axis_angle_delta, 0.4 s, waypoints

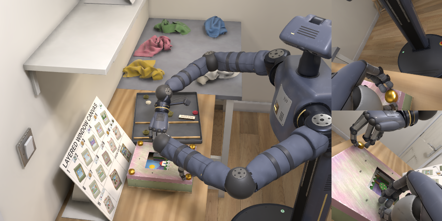R 567 -78 85, 7 26 -96, 21 94 27, 2, tips 15 39 123, 24 56 125, 6 56 126, -10 40 66, -21 39 60. L 478 103 86, 1 0 -100, 85 52 1, 26, tips 15 -26 124, 24 -67 125, 6 -67 124, -10 -43 56, -22 -42 51. Base. Camera 624 1170 1165, -5 -81 -59, -100 7 -2

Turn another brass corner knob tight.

right position: 0.0 -0.2 -1.4; rotation: -0.70 0.70 0.15 0.7; gripper: 2.3; thumb: -0.2 -2.1 0.4; index: 0.0 0.0 0.0; middle: 0.0 0.0 0.0; ring: 0.0 0.0 0.0; little: 0.0 0.0 0.0
left position: 0.2 0.1 -0.1; rotation: 0.00 0.00 1.00 42.6; gripper: 3.1; thumb: 0.0 0.2 0.0; index: 0.0 -0.3 0.0; middle: 0.1 -0.4 0.1; ring: 0.0 0.2 0.7; little: 0.0 0.2 0.5
base: 0.0 0.0 0.0
